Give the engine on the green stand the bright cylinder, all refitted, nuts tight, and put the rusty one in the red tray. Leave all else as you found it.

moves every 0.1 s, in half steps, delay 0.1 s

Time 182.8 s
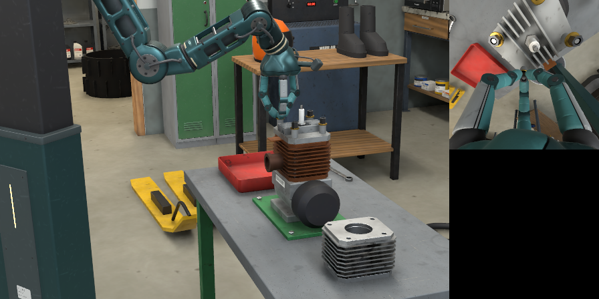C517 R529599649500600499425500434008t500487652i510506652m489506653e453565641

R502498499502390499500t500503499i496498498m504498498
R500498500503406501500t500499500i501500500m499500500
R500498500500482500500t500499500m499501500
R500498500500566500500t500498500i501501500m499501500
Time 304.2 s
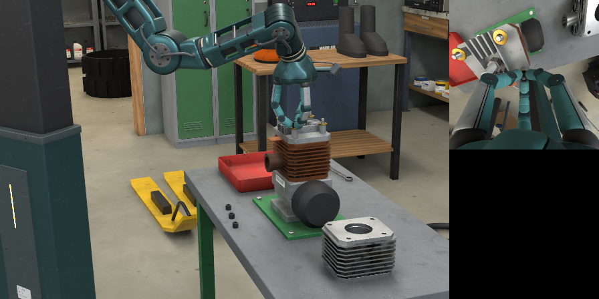C517 R536599626500600499453499412009t500487652i510506652m488507652e466556628

R500500500500566500500t500498500i501501500m499501500
R498500501498604501500t500498500i502501500m498501500
R498500501500608500500t500499501i497498500m499500500
R498500501499608498500t500501500i496498498m503498499
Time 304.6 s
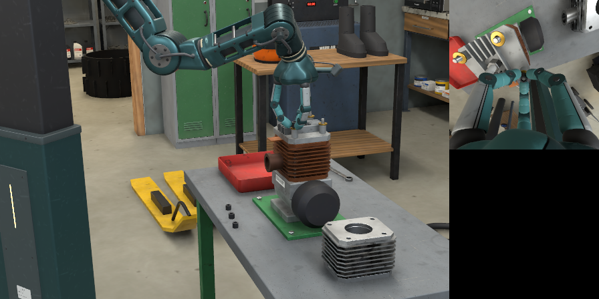C517 R536599626499600500432499427014t500485652i512507653m486508652e463558629

R501500502499600498500t500506498i490494495m509495496
R501500502499562498500t500510495i486492491m513492493
R501498502500516500500t500510495i485491491m513492492
R501498502500458500500
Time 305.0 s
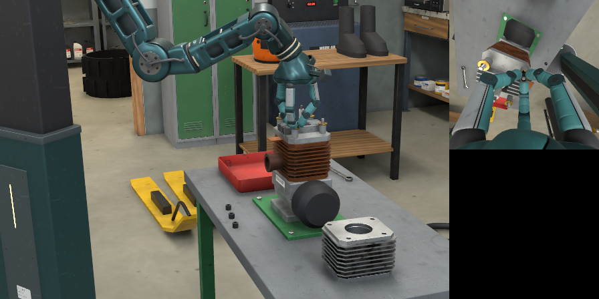C517 R536599625500600500401500485009t500487651i510506652m488507651e457563634

R501498502500412500500t500507496i487493492m511494493
R501498502500394500500t500508496i486492491m513493493
R501498502500392500500t500506497i489494494m509495495
R500498500500392500500t500502499i496498498m503498498
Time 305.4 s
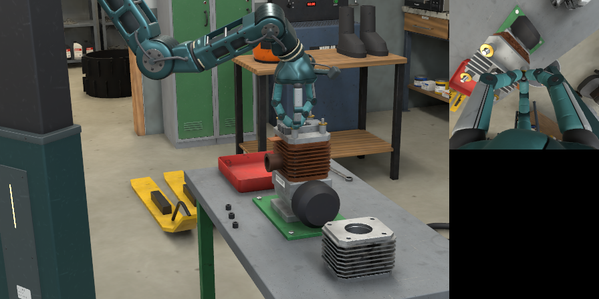C517 R536599626500600500422500438008t500487651i510506652m489506651e461560631

R500498500502406499500t500499500i501500500m499500500
R500498500502482499500t500499500i501501500
R500500500500564500500t500498500i501501500m499501500
R498500501500602500500t500498500i502501500
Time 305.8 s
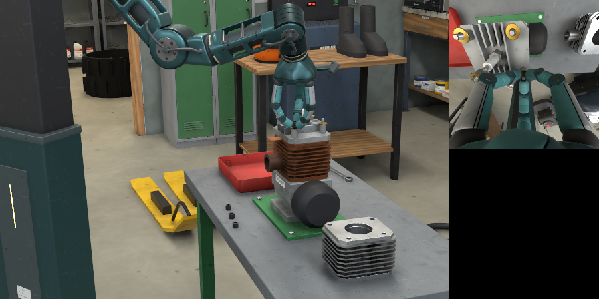C517 R536599626500600500465500406012t500486651i511506652m487508652e468555627

R498500501500610500500t500498501i498499500m499501501
R498500501500608500500i499499499
R501500502500600500500t500504498i493496496m506497497
R501500502499562498500t500509496i488493493m512493494
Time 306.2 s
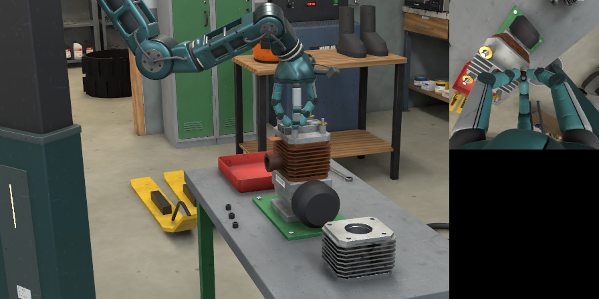C517 R536598625500600501408500460015t500483652i512507653m486508652e459561632

R501500502499516498500t500511495i486492491m514492492
R501498502498458501500t500508497i486492492m512493493
R501498502498414501500t500507497
R500500500500394500500
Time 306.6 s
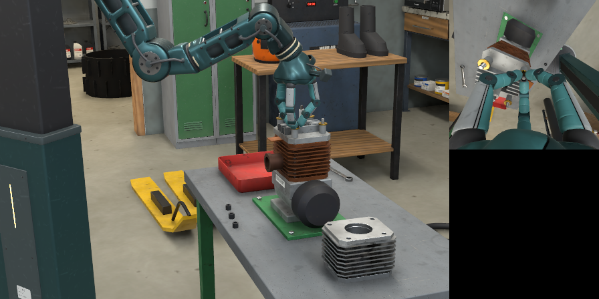C517 R536599626500600500404500473008t500487651i510506651m489507651e458562634

R500500500502390499500t500505497i490494494m509495495
R500498500502392499500t500502499i497498498m503498498
R500498500500406500500t500499500i501500500m499500500
R500500500500482500500t500499500i501501500
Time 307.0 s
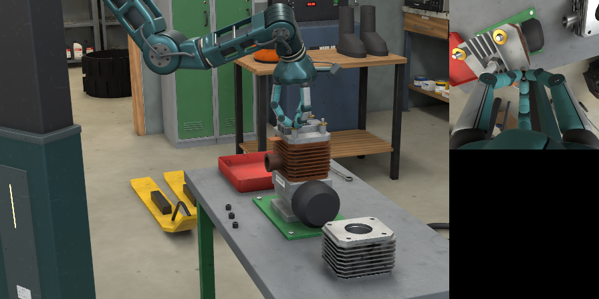C517 R536598626500600500453500412009t500487651i510506652m488507651e466556628

R500500500501566502500t500498500i501501500m499501500
R498500501500604500500
R498498501500608500500t500497502i499499501m498501501
R498500501500608500500t500498501i499500500m499500500
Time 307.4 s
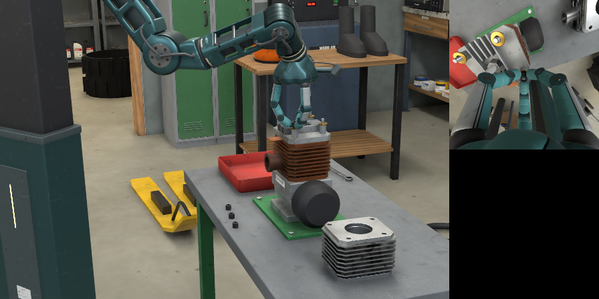C517 R536599626500600500432500427014t500485651i512507652m486508652e463558629

R501500502499600498500t500503499i494496497m505497498
R501500502499562498500t500510496i488493493m512493494
R501500502500516500500t500511495i486492491m514492492
R501500502500458500500
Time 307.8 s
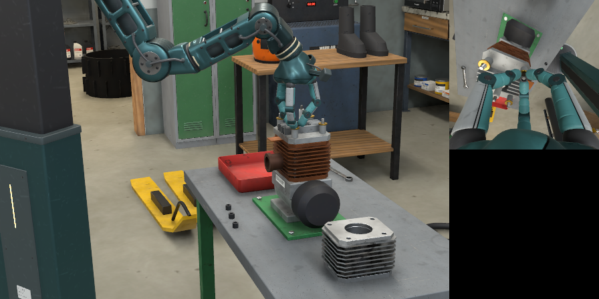C517 R536598626500600500401500485010t500487651i510506652m488507651e457562634

R500498500500412500500t500506497i488493493m511494494
R500498500500394500500t500507496i487492492m512493493
R501500502500392500500t500506497i490494494m509495495
R500498500500390500500t500502499i497498498m503498498
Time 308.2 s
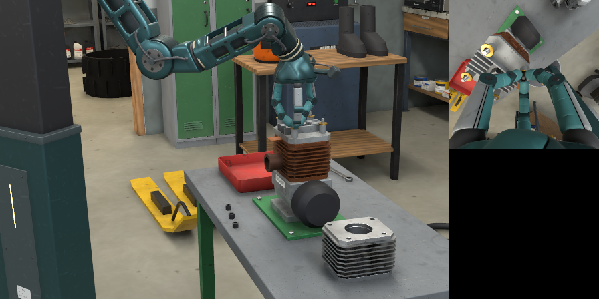C517 R536599626500600500422500438008t500487651i510506651m489506651e461560631

R500498500502406499500t500499500i501500500m499500500
R500500500502484499500t500499500
R500500500500566500500t500499500i501500500m499501500
R498500501498602501500t500499500
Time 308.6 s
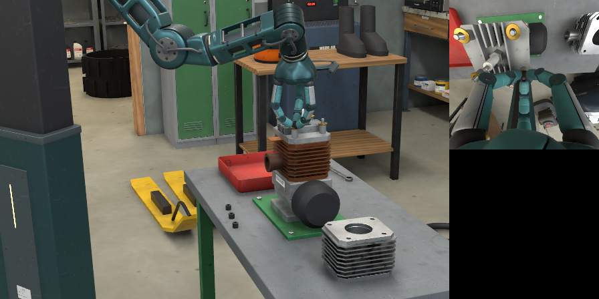C517 R536598626500600500464500407012t500486651i511506652m487507651e467555627

R498498501500608500500t500497502i499499501m498501502
R500500500500608500500t500501500i496497498m503498499
R501500502500600500500t500507497i490494494m509495495
R501500502499562498500t500511495i486492491m514492492
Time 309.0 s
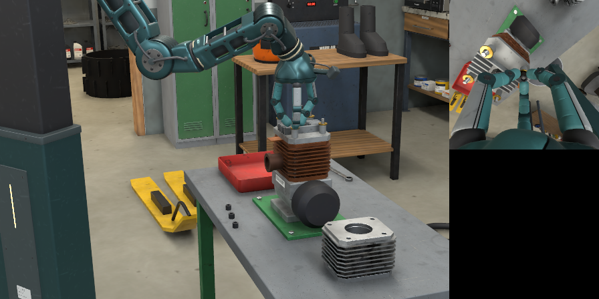C517 R536598625499600500408499460014t500484652i511507652m486508652e459561632

R501500502499522498500t500508496
R501498502m511494494
hold
R501498502500492500500
